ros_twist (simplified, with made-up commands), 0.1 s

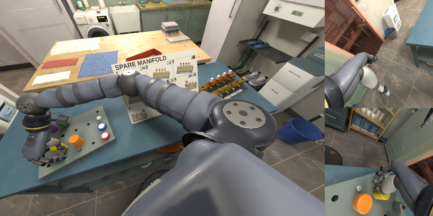R 479 158 64, 0 0 -100, -52 86 0, 10, tips 15 33 124, 24 57 126, 6 57 125, -10 40 62, -21 39 56. L 297 558 239, 0 0 -100, -88 -48 0, 96, tips 15 12 123, 21 -106 124, 4 -106 125, -13 -107 122, -28 -104 102. Base. Head -45 52. Camera 103 -52 525, 43 -43 -79, -71 -70 0

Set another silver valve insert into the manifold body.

right_twist: {linear: {x: -0.068, y: -0.175, z: 0.081}, angular: {x: -0.06, y: -0.05, z: -0.32}}
right_gripper: {position: 0.000}
right_thumb: {thumb_x: 0.000, thumb_y: 0.000, thumb_z: 0.000}
right_index: {index_x: 0.000, index_y: 0.000, index_z: 0.000}
right_middle: {middle_x: 0.000, middle_y: 0.000, middle_z: 0.000}
right_ring: {ring_x: 0.001, ring_y: -0.001, ring_z: -0.017}
right_little: {little_x: -0.006, little_y: -0.010, little_z: -0.008}
left_twist: {linear: {x: 0.001, y: 0.003, z: -0.002}, angular: {x: 0.00, y: 0.00, z: 0.00}}
left_gripper: {position: 0.096}
left_thumb: {thumb_x: 0.000, thumb_y: 0.000, thumb_z: 0.000}
left_index: {index_x: 0.000, index_y: 0.000, index_z: 0.000}
left_middle: {middle_x: 0.000, middle_y: 0.000, middle_z: 0.000}
left_ring: {ring_x: 0.000, ring_y: 0.000, ring_z: 0.000}
left_little: {little_x: 0.000, little_y: 0.000, little_z: 0.000}
cmd_vel: {linear: {x: 0.000, y: 0.000}, angular: {z: 0.00}}
head: {pan: 0.00, tilt: 0.00}
